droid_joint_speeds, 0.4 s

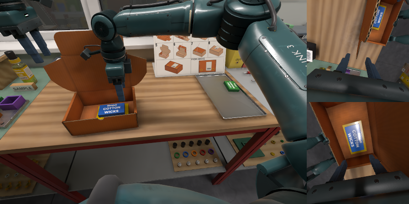R joints 110 13 -106 78 111 -84 -20, 498 -24 921, 1 -1 -100, 99 -15 1, 67. L joints 112 16 -98 38 108 -105 -75, 604 198 1037, -1 -5 -100, -99 13 1, 46. Torso joints 276. Base. Camera 109 -24 1210, 70 -21 -68, -29 -96 0

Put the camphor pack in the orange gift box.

[0.12, 0.72, -0.08, 0.60, -0.08, -0.02, -0.11, 0.39, 0.00, 0.00, 0.00, 0.00, 0.00, 0.00, 0.00, 0.58, 0.000, 0.000, 0.000, 0.000]
